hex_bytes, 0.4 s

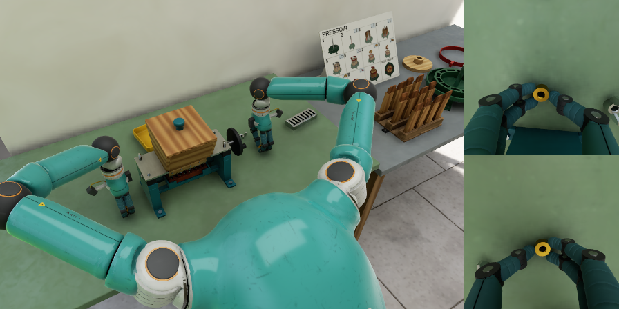R 96 903 967, 4 100 -6, 48 -8 -87, 16, tips 0 -18 145, 12 17 147, -12 13 146. L -331 904 693, 4 100 -6, -47 8 88, 15, tips 0 18 145, 12 -16 147, -12 -12 146. Base. Camera 921, -1 70 71, 100 1 0

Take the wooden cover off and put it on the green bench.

80380E78C800800800A148007538028008AA8018008CD8008007F578F80080080081080093F80E8006C98028006A7801800800800
